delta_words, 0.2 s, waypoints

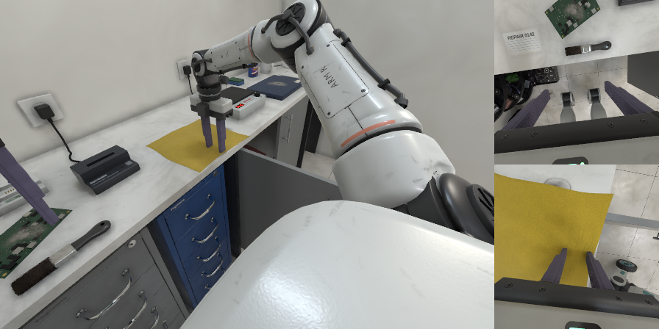R -107 385 600, 0 100 0, 84 0 -55, 45. L -306 225 123, 0 100 0, 55 0 84, 128. Camera 1198, 0 61 79, 100 0 0

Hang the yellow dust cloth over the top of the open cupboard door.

R left 1 down 4 away 1 close 10 L away 1
